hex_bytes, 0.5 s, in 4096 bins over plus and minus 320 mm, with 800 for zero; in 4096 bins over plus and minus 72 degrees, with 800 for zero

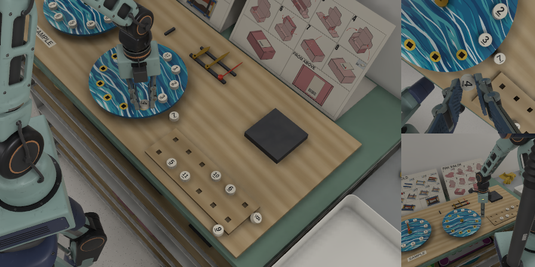R -144 1072 833, 0 100 -2, 99 1 15, 24. Base. Camera 1192, 0 83 56, 100 0 0

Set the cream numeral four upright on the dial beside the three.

8DE8038777F0808319FF8800800800
